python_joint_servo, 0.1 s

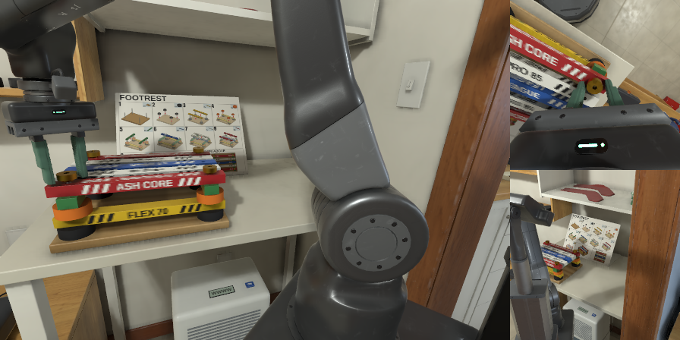R joints -29 28 82 0 70 -151, 512 178 137, 0 0 -100, -1 100 0, 38. Torso joints 431. Base. Camera 12 324 286, 54 -79 -30, -82 -58 4
arm.servo_j([-0.511, 0.496, 1.431, -0.004, 1.215, -2.635])
arm.gripper.move(0.038)
torso.move(0.431)
base.move(0.000, 0.000, 0.000)

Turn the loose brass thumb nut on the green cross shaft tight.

arm.servo_j([-0.510, 0.498, 1.431, -0.004, 1.214, -2.636])
arm.gripper.move(0.000)
